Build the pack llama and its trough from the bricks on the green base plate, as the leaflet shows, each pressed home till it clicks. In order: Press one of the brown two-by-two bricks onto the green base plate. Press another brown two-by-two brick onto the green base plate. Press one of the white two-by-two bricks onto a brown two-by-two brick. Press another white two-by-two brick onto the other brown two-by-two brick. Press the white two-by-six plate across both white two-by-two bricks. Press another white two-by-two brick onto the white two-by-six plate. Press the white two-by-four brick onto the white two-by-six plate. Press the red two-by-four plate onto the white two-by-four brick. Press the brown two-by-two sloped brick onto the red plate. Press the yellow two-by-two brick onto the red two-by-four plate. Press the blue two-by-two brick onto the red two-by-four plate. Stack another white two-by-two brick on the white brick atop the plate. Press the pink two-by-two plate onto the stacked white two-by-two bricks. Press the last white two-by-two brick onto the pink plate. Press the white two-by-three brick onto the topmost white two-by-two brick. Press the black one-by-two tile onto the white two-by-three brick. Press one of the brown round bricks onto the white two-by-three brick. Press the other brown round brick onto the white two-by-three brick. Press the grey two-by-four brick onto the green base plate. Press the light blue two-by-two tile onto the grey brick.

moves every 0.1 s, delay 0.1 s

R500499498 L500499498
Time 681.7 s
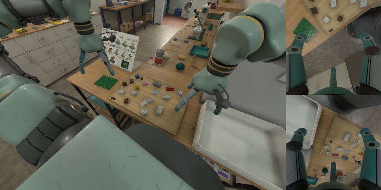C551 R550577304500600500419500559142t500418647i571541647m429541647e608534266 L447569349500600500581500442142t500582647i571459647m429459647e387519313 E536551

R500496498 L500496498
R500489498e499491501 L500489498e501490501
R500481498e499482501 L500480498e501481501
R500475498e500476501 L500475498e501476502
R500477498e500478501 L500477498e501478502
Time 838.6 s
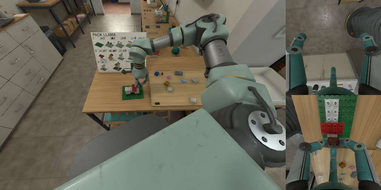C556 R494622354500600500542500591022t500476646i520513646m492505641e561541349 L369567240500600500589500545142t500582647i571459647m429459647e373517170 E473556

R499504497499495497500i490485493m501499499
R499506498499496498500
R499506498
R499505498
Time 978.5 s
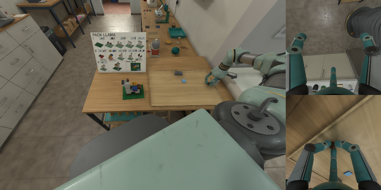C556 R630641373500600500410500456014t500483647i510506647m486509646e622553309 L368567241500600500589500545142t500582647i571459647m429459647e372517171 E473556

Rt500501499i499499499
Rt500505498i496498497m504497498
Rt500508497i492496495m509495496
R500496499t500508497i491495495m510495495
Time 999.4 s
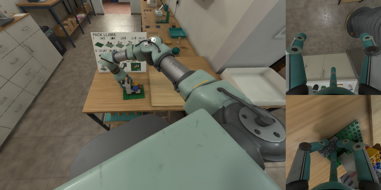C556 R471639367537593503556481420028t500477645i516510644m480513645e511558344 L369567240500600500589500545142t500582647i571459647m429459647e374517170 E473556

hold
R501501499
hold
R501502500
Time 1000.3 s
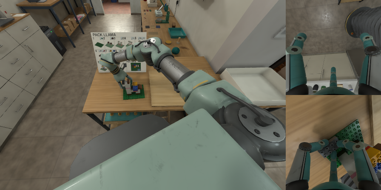C556 R470640367537593504556481420028t500477646i515510645m480513645e511558344 L369567240500600500589500545142t500582647i571459647m429459647e373517170 E473556

R502503499
Rt499514494i490495496m515484491
hold
hold
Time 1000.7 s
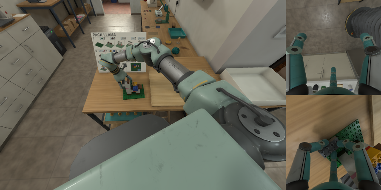C556 R470640368537593504556481419028t500477646i516510645m480513645e510559344 L369567241500600500589500545142t500582647i571459647m429459647e373517171 E473556

R502503499
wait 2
Rt500507497i495498498m508492496
R502502499t500499500i499500500m501500500
R502501499t500498500i501501500m499501500
R502498499t500497500i503501500m498501500
R499489499t500497500i504502500m497501500
R496479499t500495500i508504501m495501500
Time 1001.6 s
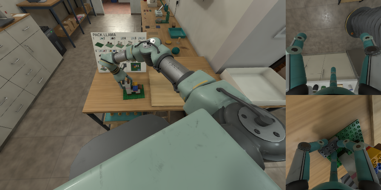C556 R470640367537593504556481420032t500474646i516511644m478515646e510559343 L369567241500600500589500545142t500582647i571459647m429459647e373517171 E473556

R495478499t500495501i509505502m495501501
Rt500497501i507503502m497500501
hold
hold
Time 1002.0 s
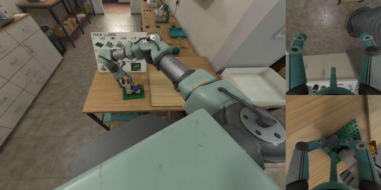C556 R469635367537593504556481420045t500469647i525515646m473516647e510555343 L369567240500600500589500545142t500582647i571459647m429459647e374517170 E473556

Ri501500500
hold
hold
hold
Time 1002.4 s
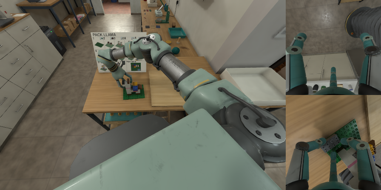C556 R469635367537593504556481420046t500469647i527515647m473516647e510555343 L369567240500600500589500545142t500582647i571459647m429459647e373517170 E473556

R502498499
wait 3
Rt500504500i496498500m504498500
R501500499t500505500m504497500
R501501499t500505500i496498500m505497500
Rt500505500i496497500m505497500
Rt500505500i496497500m505497500
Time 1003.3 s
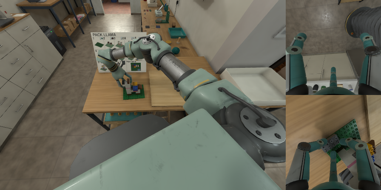C556 R469635367537593503556481420037t500474647i523514647m477513647e510555343 L369567240500600500589500545142t500582647i571459647m429459647e373517170 E473556

R502500500t500505500i496497500m505497500
R502500500t500505500i496498500m505497500
Rt500505500i496498500m505497500
R502500499t500505500i496498500m505497500
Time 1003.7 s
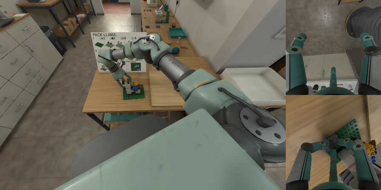C556 R469636367537593503556481420024t500480647i518510647m483510647e510555343 L369567240500600500589500545142t500582647i571459647m429459647e373517170 E473556

R502500499t500505500i496498500m505497500
Rt500505500i495498500m505497500
R501500499t500505500i495497500m505497500
R501500499t500505500i495497500m505497500
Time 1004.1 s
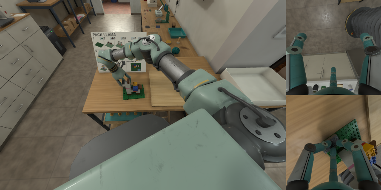C556 R469636367537593503556481420014t500486647i515508647m488507647e510556343 L369567240500600500589500545142t500582647i571459647m429459647e373517170 E473556

R501501499t500505500i495497500m505497500
Rt500505500i495497500m505497500
R502501499t500505500i495497500m505497500
R502507500t500505500i495497500m504498499
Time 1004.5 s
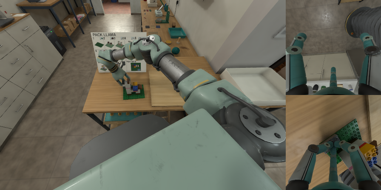C556 R469637367537593503556481420001t500492647i508505647m493504648e510556343 L369567240500600500589500545142t500582647i571459647m429459647e373517170 E473556

R502513499t500503498i496498498m505497497
R502519499t500507496i491495495m510494494
R502523498t500508496i489493493m511492493
R502522497499500500500t500507498i490494495m509493495
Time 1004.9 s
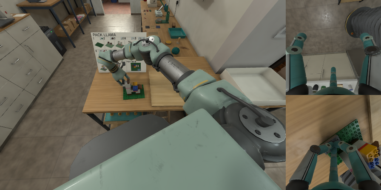C556 R468638368536593504556482419000t500495646i508505648m496505647e509558343 L369567241500600500589500545142t500582647i571459647m429459647e373517171 E473556

R503517496t500505498m509492495
R503510495
R504502495i490493494
R504495495
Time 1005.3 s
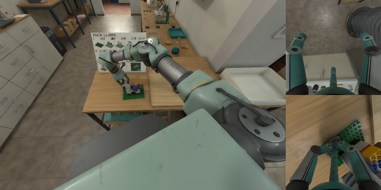C556 R468639369536593505556482419000t500496645i508505648m496506647e508558343 L369567241500600500589500545142t500582647i571459647m429459647e373517172 E473556

R503488496
R503485496
R502484497t500507497i490494494
R502487498t500508496i489494493m511492493
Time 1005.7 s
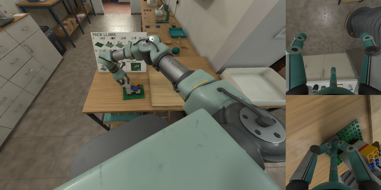C556 R469636367537593503556481419000t500494647i507504648m495504648e510555343 L369567240500600500589500545142t500582647i571459647m429459647e374517170 E473556

Rt500509495i488493492m512492492
Rt500510495i487493492m513491491
Rt500511494i486492491m514490490
Rt500512494i485492491m515490490
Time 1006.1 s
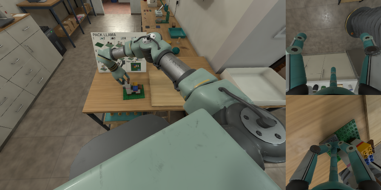C556 R469634367536593503556481419000t500494647i507504647m495504648e510554344 L369567240500600500589500545142t500582647i571459647m429459647e373517171 E473556

Ri484491490m516489489
R501498499t500506497i491495495m508494495
R497495503t500503498i495497497m505496497
R492491509
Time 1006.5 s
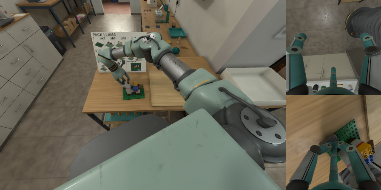C556 R469634367537593503556481419000t500494647i507504647m495505648e510554343 L369567240500600500589500545142t500582647i571459647m429459647e374517170 E473556

R487484515
R484480518
R487482514t500504498
Rm505497497
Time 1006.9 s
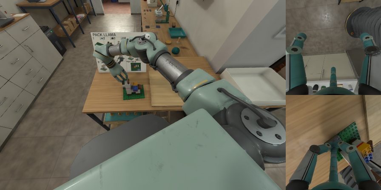C556 R465630371537593503556481419000t500493647i508504648m495505648e505553341 L369567240500600500589500545142t500582647i571459647m429459647e373517170 E473556

hold
R501497501t500503498
hold
hold
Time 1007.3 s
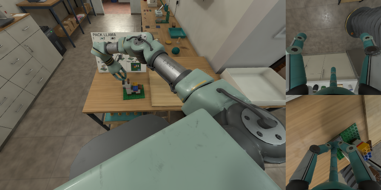C556 R463628373537593503556481419000t500493647i508504647m495505648e502553340 L369567240500600500589500545142t500582647i571459647m429459647e374517170 E473556

hold
Rt500503498i495497497
Rt500492503i504503502m495503502
Rt500467508i521512507m475514507
Rt500441505i545526505m453528505
Rt500441499i552530500m441534497
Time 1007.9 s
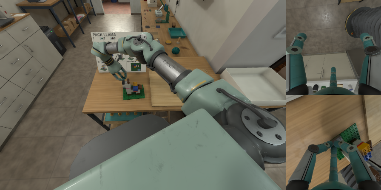C556 R463628373537593503556481419028t500475653i518509652m483511652e502553339 L369567240500600500589500545142t500582647i571459647m429459647e374517170 E473556

Rt500461495i547527493m454526493
Rt500478494
Rt500489496
Rt500492497i505503498
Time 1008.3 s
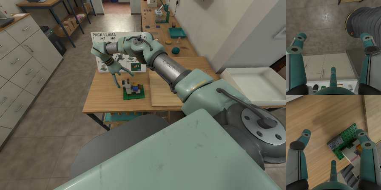C556 R463628373537593503556481419142t500423649i569539648m431541648e502553339 L369567240500600500589500545142t500582647i571459647m429459647e374517170 E473556

Ri501501499
Rt500499499m499499499
R502497499t500506500i496498500m503497499
R502493499t500513500i490494500m510494499
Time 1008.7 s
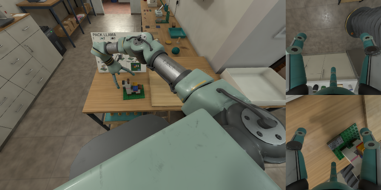C556 R463628373537593503556481419142t500418646i571540647m429541647e502553340 L369567240500600500589500545142t500582647i571459647m429459647e374517170 E473556

R502485499t500512500i490495500
R502469499t500510500i491495500m510495500
R503452499t500506500i491495499m510494500
R508435502t500505500i491495499m510494500
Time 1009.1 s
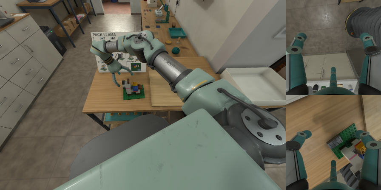C556 R463624373537593503556481420121t500432647i559534647m441535647e503548340 L369567240500600500589500545142t500582647i571459647m429459647e374517170 E473556

R518428506t500505500i491495500m510494500
R538440516t500506500i490494500m510494500
R558461526500500501500t500507500i489494500m510494500
R574488531t500508500i490494500m510494500e565490521
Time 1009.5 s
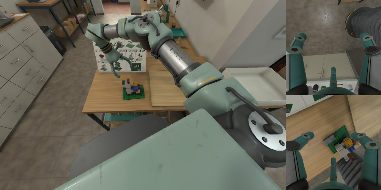C556 R469604376536593504556481420098t500439647i548528647m453527647e512534343 L369567240500600500589500545142t500582647i571459647m429459647e374517171 E473556

R582507532500499501500t500508500i490494497m510494496
R586519527t500508500i490494493m510494492
R588523520500498501500t500508500i490494490m511494488
R589525513t500508500i495497494m504497494
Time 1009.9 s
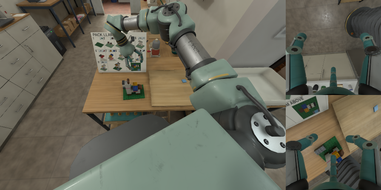C556 R492606385535593504557482420071t500448647i535520642m466520641e534534349 L369567240500600500589500545142t500582647i571459647m429459647e373517170 E473556

R590525507500499502500t500512494i496498494m504498494
R591526502500499502500t500512490i497499496
R592526499t500512488
R592527496499499501500t500507497i496498498m504498498
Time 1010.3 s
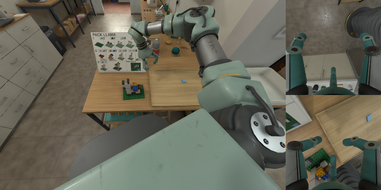C556 R518613388534594505558483421053t500463640i529517635m471517634e559537349 L369567240500600500589500545142t500582647i571459647m429459647e373517170 E473556

R591526494499499501500t500499501i500500499m499500500
R591526492500498501500t500500498m499500500
R590526491500498502500t500501498i498498498m502499499
R590526490t500505498i493496497m507496497
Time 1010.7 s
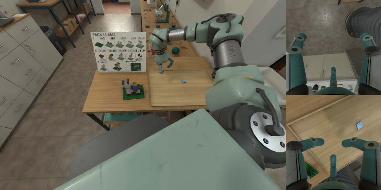C556 R545622387533594505560483422050t500466637i528516633m472516633e582541343 L369567240500600500589500545142t500582647i571459647m429459647e373517170 E473556

R590526490t500501499i501500501m500500501
R588527490500499501500t500500498
R583527491500499501500
R567526493
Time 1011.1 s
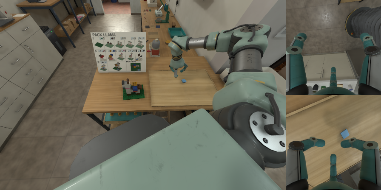C556 R571630384531595505561484422047t500468634i527516634m473515634e600546333 L369567240500600500589500545142t500582647i571459647m429459647e373517170 E473556

R548522495m499501500
R528515496
hold
hold
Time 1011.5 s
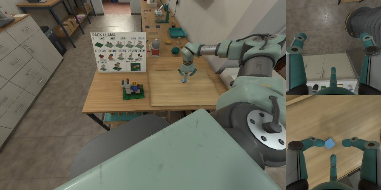C556 R585636383530595505562485423049t500467634i528516634m472516634e605549329 L369567241500600500589500545142t500582647i571459647m429459647e372517171 E473556

hold
R500499499
hold
hold
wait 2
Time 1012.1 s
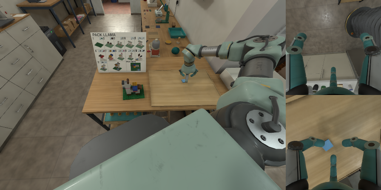C556 R587637383530595505562485423049t500467634i528516634m472517634e605549328 L369567241500600500589500545142t500582647i571459647m429459647e373517171 E473556

R499499499
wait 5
R500498499
hold
hold
hold
R499505499
R499512499500499500500
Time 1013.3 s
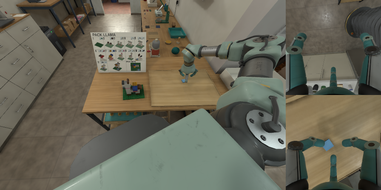C556 R586637383530595505562484423049t500467634i528516634m472517634e605549329 L369567241500600500589500545142t500582647i571459647m429459647e373517171 E473556

R499519499
R500521498
R500518499
R500514498
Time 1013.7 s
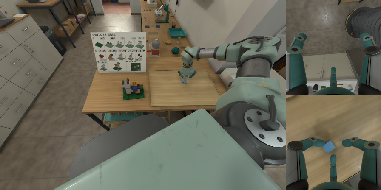C556 R586642383531595505562484423049t500467634i528516634m472517634e604551330 L369567241500600500589500545142t500582647i571459647m429459647e373517171 E473556

R500508499
hold
Rm499500500
hold
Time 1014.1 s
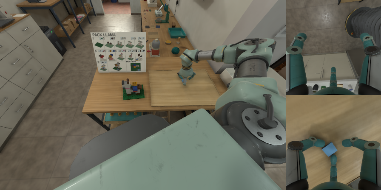C556 R586645383530595505562485423049t500468633i528516634m473517633e603553331 L369567241500600500589500545142t500582647i571459647m429459647e373517171 E473556

hold
Rt500507499i493496498m506495499
Rt500501500i498499499m501498499
Rt500502499i496498498m504497498
Rt500507498i491495496m509495496
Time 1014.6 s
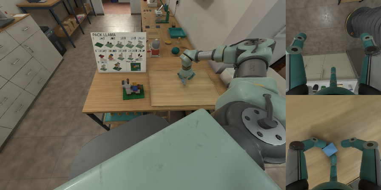C556 R586646383530595505562485423041t500472633i525514633m475514633e603553331 L369567241500600500589500545142t500582647i571459647m429459647e373517171 E473556

R501496499t500507498i491495496
R500491499m508495497
R493484502t500503499i499500500m503495499
R481478506t500502500i503502502m500496500
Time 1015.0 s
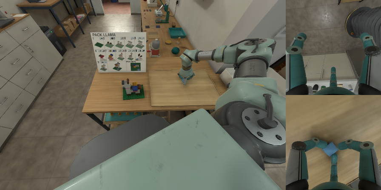C556 R586645383530595505562484423031t500474632i517510629m480515631e603552330 L369567241500600500589500545142t500582647i571459647m429459647e373517170 E473556

R462478514500501500500t500502499
R442483522
R427489528500502500500
R418493531
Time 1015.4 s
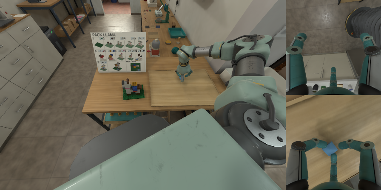C556 R578640386530595505562485423033t500474633i520512631m479514632e598551334 L369567241500600500589500545142t500582647i571459647m429459647e372517171 E473556

R414495530500502500500
R413495528
R412495522
R410494516501501500500
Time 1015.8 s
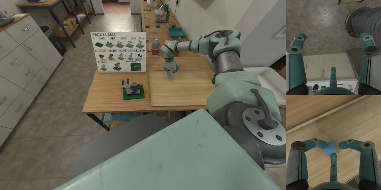C556 R553638396531595504560484422034t500474632i520512631m479513632e578552345 L369567240500600500589500545142t500582647i571459647m429459647e373517170 E473556

R409494506501502500500
R408493497
R409493487
R411492479501501501500
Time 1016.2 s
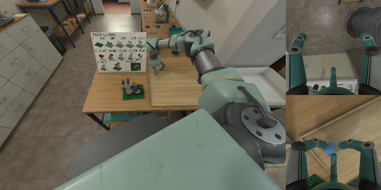C556 R526637400531595504559484421034t500474632i520512631m479513632e554553350 L369567240500600500589500545142t500582647i571459647m429459647e373517170 E473556

R414492470500501501500
R417492463500502501500
R419492458
R421492455500502500500
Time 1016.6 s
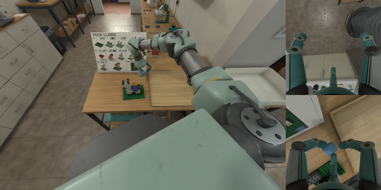C556 R500635393531595504558485420034t500474632i520512631m479513632e535554350 L369567240500600500589500545142t500582647i571459647m429459647e373517170 E473556

R426495451
R433500447
R452507449500501500500
R476513457
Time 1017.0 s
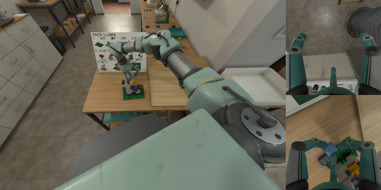C556 R474634377531595504557485419034t500474632i520512631m479513632e515554346 L369567240500600500589500545142t500582647i571459647m429459647e374517170 E473556

R495513470
R504509482
hold
Rm502496498
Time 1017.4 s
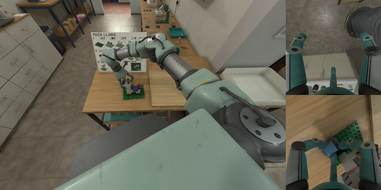C556 R471637368531595504556485419034t500474632i520512631m479513632e515555346 L369567240500600500589500545142t500582647i571459647m429459647e374517170 E473556

hold
R501499499
hold
hold
